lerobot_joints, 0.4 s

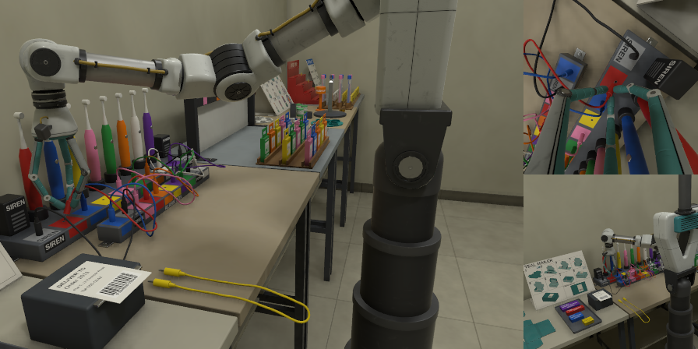R joints 58 3 -56 63 46 -100 47, 670 -1 73, 0 -1 -100, 100 -1 0, 11, tips 0 -12 199, 10 6 199, -9 5 199. Torso joints 432. Base. Camera 45 644 391, 28 -91 -31, -96 -29 -1
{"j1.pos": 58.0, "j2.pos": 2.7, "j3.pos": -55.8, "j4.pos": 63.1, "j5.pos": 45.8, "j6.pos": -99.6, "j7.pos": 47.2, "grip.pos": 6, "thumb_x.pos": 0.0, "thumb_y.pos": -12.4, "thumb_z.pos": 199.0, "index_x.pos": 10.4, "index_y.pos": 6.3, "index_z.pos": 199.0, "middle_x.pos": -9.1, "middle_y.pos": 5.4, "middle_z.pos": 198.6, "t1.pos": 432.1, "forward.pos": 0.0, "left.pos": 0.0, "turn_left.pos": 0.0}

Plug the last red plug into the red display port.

{"j1.pos": 58.5, "j2.pos": 1.1, "j3.pos": -56.3, "j4.pos": 60.6, "j5.pos": 45.5, "j6.pos": -98.4, "j7.pos": 46.8, "grip.pos": 0, "thumb_x.pos": 0.0, "thumb_y.pos": -8.3, "thumb_z.pos": 197.7, "index_x.pos": 5.0, "index_y.pos": 1.6, "index_z.pos": 196.9, "middle_x.pos": -6.0, "middle_y.pos": 3.4, "middle_z.pos": 197.6, "t1.pos": 432.1, "forward.pos": 0.0, "left.pos": 0.1, "turn_left.pos": 0.0}
